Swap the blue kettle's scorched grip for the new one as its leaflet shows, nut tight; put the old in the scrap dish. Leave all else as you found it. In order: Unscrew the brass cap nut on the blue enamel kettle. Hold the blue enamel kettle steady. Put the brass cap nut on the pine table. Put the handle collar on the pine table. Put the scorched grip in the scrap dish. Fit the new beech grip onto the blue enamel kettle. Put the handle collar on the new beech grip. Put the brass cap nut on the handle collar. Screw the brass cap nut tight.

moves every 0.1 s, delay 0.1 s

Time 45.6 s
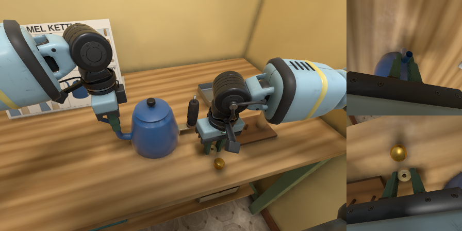C545 R531608321500600500403500475028e605545305 L462588328500600500470500596014e404535277

hold
hold
hold
R500494500
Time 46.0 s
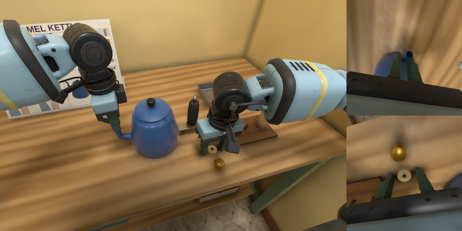C545 R531608321500600500403500475048e605545305 L462588328500600500470500596014e404535277

R500485500
R500473501
R500461500
R499454500
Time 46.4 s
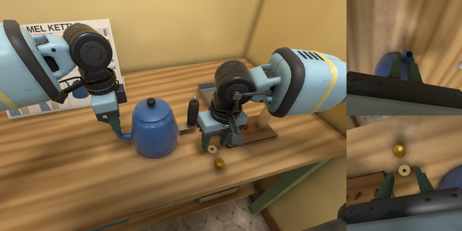C545 R531600321500600500403500475048e606542305 L462588328500600500470500596014e404535277

R499451500e499476499
R498451502e496475499 Le500499500
R496451506e493476500
R491456513
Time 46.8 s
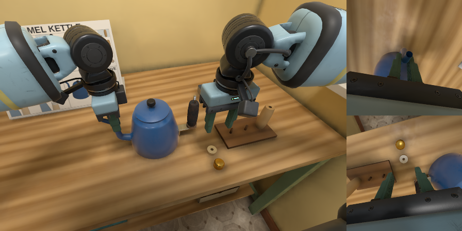C545 R530579322500600500403500475048e605533304 L462588328500600500470500596014e404535277

R483463523
R477477530
R475489534
R478497531
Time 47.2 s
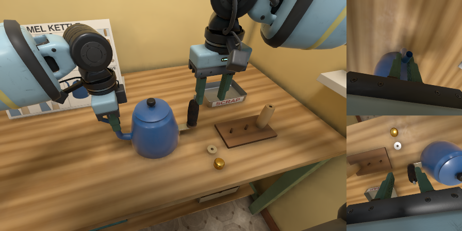C545 R523565332500600499403500475048e596526308 L462588328500600500470500596014e404535277

R483501523
R490502514
R496502506501501500500
hold
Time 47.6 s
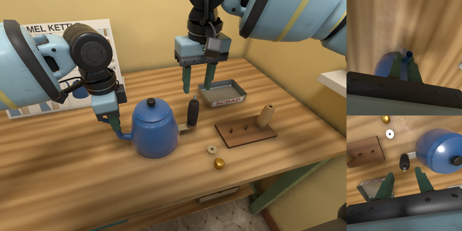C545 R517565341500600499403500475048e586526311 L462588328500600500470500596014e404535277

hold
R500500500
R500504500e502498499
R500512500
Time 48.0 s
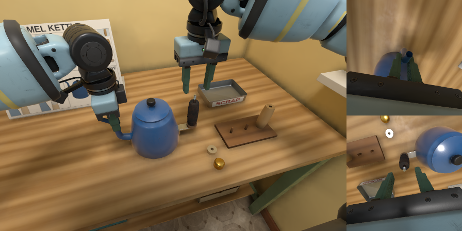C545 R517565341500600500403500476048e586526311 L462588328500600500470500596014e404535277

R500522500
R500532500
R500534500
R500531500
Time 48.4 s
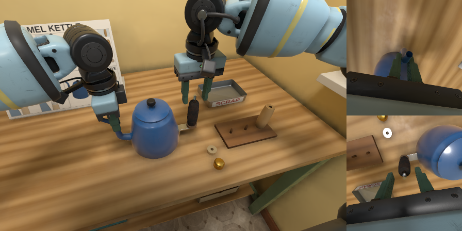C545 R517576341500600500403500476048e587530312 L462588328500600500470500596014e404535277

R500523500
R500515500
R500509500
hold
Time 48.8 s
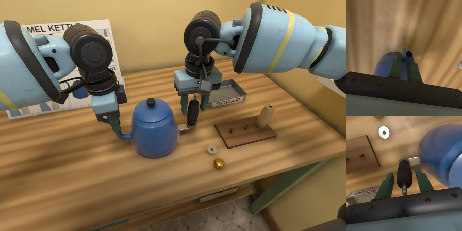C545 R517585341500600500403500476048e587535312 L462588328500600500470500596014e404535277

hold
R500500500500500500460
R500500500500500500460
R500500500500500500461
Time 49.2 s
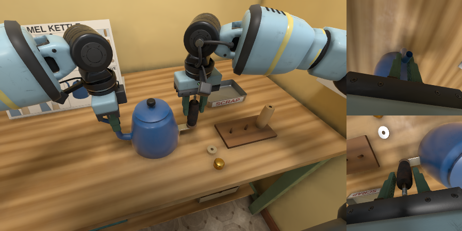C545 R517586341500600500403500476033e587535312 L462588328500600500470500596014e404535277

hold
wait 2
R500491500
R500481500
R500471500
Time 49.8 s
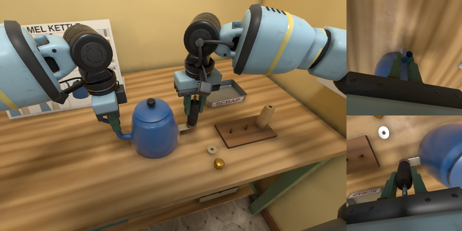C545 R517585341500600500403500476031e587535312 L462588328500600500470500596014e404535277

R500466500e496481498
R500463500e496479497
R500461500
R499462500
